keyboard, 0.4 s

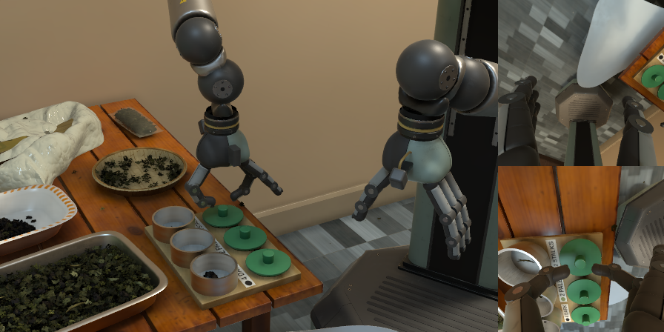R -46 676 1162, 0 100 1, 88 0 47, 30, tips 0 -25 130, 23 102 130, 0 23 131, -23 101 131. L 227 562 900, 0 100 0, -85 0 53, 126, tips 0 76 145, 23 -74 147, 0 -74 147, -23 -74 147. Base. Camera 724, 0 46 89, 100 0 0

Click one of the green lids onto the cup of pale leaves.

R> d5 f1 s5 x1
